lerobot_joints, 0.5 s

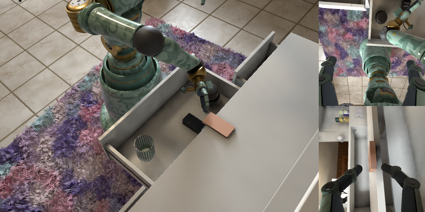R joints 108 -2 -144 88 41 -102 -37, 514 -103 153, 77 -63 -9, -11 1 -99, 23, tips 0 -17 96, 0 17 97. L joints 149 25 -108 83 132 -100 145, 389 73 425, 0 1 -100, 0 -100 -1, 83, tips 0 50 96, 0 -49 97. Torso joints 179. Camera 799 -565 916, -44 39 -81, 74 67 -8
{"right_j1.pos": 108.1, "right_j2.pos": -1.9, "right_j3.pos": -143.5, "right_j4.pos": 87.7, "right_j5.pos": 40.9, "right_j6.pos": -102.4, "right_j7.pos": -36.9, "right_grip.pos": 28, "right_thumb_x.pos": 0.0, "right_thumb_y.pos": -17.3, "right_thumb_z.pos": 96.4, "right_index_x.pos": 0.0, "right_index_y.pos": 16.7, "right_index_z.pos": 96.8, "left_j1.pos": 149.2, "left_j2.pos": 24.7, "left_j3.pos": -108.4, "left_j4.pos": 82.7, "left_j5.pos": 131.8, "left_j6.pos": -100.2, "left_j7.pos": 144.5, "left_grip.pos": 100, "left_thumb_x.pos": 0.0, "left_thumb_y.pos": 49.7, "left_thumb_z.pos": 96.4, "left_index_x.pos": 0.0, "left_index_y.pos": -49.3, "left_index_z.pos": 96.7, "t1.pos": 179.0}

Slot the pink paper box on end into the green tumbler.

{"right_j1.pos": 107.3, "right_j2.pos": -2.2, "right_j3.pos": -144.0, "right_j4.pos": 86.4, "right_j5.pos": 40.5, "right_j6.pos": -102.6, "right_j7.pos": -36.7, "right_grip.pos": 28, "right_thumb_x.pos": 0.0, "right_thumb_y.pos": -17.4, "right_thumb_z.pos": 96.4, "right_index_x.pos": 0.0, "right_index_y.pos": 17.2, "right_index_z.pos": 96.7, "left_j1.pos": 149.2, "left_j2.pos": 24.7, "left_j3.pos": -108.4, "left_j4.pos": 82.7, "left_j5.pos": 131.8, "left_j6.pos": -100.2, "left_j7.pos": 144.5, "left_grip.pos": 100, "left_thumb_x.pos": 0.0, "left_thumb_y.pos": 49.6, "left_thumb_z.pos": 96.4, "left_index_x.pos": 0.0, "left_index_y.pos": -49.3, "left_index_z.pos": 96.7, "t1.pos": 179.0}
